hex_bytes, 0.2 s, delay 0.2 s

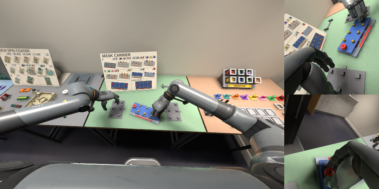R 110 571 294, 0 100 0, -87 0 -49, 18, tips 17 30 123, 25 65 125, 6 63 124, -14 43 56. L -195 520 328, 0 100 0, -77 0 -64, 64, tips 17 -3 124, 27 -83 125, 6 -84 125, -13 -40 66. Base. Camera 619, 0 78 62, 100 0 0

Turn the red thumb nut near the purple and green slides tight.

800800800800800800F8980080080080080080080080080080080080089572F82D7F880965495780179B8068048027FE80081A801800800800800800800
